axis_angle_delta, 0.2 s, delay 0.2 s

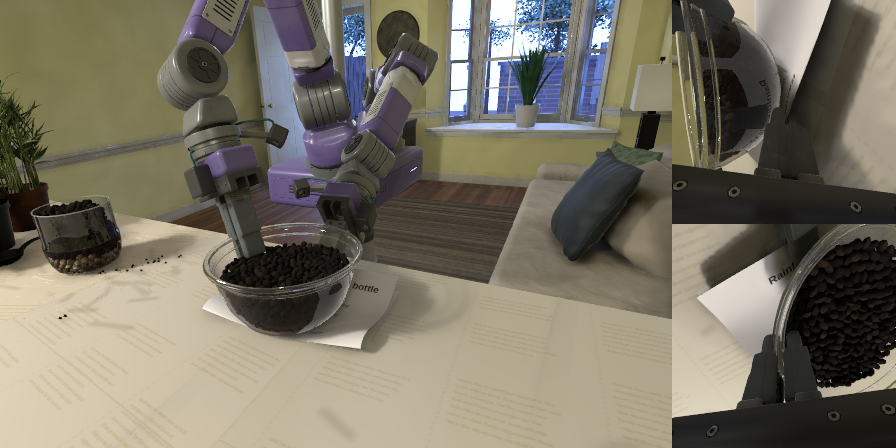R 176 -606 1002, 32 -8 -94, 91 -24 33, 9. L 244 -542 953, 8 -85 -53, -5 53 -85, 2. Camera 517 -946 1201, -49 80 -35, 86 50 -6

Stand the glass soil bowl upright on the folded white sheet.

right position: 0.1 0.0 -0.2; rotation: 0.02 1.00 0.01 1.1; gripper: 3.6
left position: 0.0 0.0 0.0; rotation: 0.01 0.00 -1.00 0.5; gripper: 1.3
